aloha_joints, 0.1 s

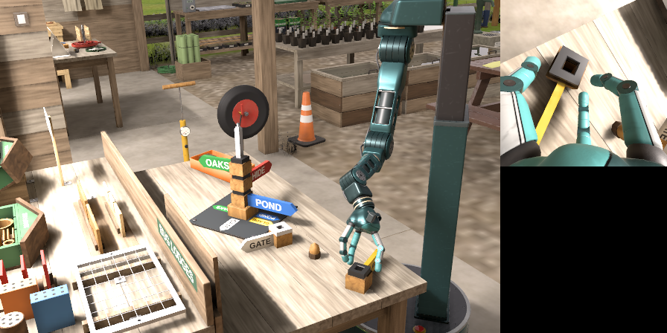R joints -81 22 69 45 -57 66, 118 584 65, 16 63 -76, 97 -25 0, 65, tips 0 -79 152, 19 11 152, -18 10 152. Torso joints 636. Base. Camera -89 1878 892, 34 -86 -38, -94 -35 -5
[-1.407, 0.393, 1.201, 0.790, -0.997, 1.154, 0.44, 0.000, -0.079, 0.152, 0.019, 0.011, 0.152, -0.018, 0.010, 0.152, 0.636, 0.000, 0.000, 0.000]

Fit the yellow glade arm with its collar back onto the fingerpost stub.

[-1.403, 0.437, 1.051, 0.850, -0.935, 1.049, 0.44, 0.000, -0.080, 0.152, 0.019, 0.011, 0.152, -0.018, 0.011, 0.152, 0.636, 0.000, 0.000, 0.000]
